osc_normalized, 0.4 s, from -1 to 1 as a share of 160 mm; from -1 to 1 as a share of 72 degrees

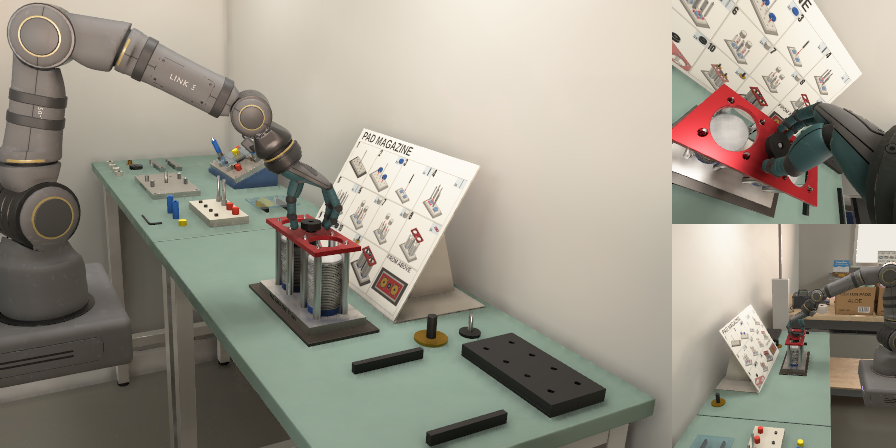R 482 -94 1009, -1 0 -100, 98 -19 -1, 42, tips 12 12 105, 20 67 106, 5 67 105. Base. Camera 8 -1090 1340, 44 85 -29, 89 -46 3

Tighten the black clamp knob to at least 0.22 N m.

[-0.001, 0.003, 0.008, 0.001, -0.003, 0.537, -0.05, 0.000, 0.000, 0.000, 0.000, 0.000, 0.000, 0.000, 0.000, 0.000, 0.000, 0.000, 0.000]
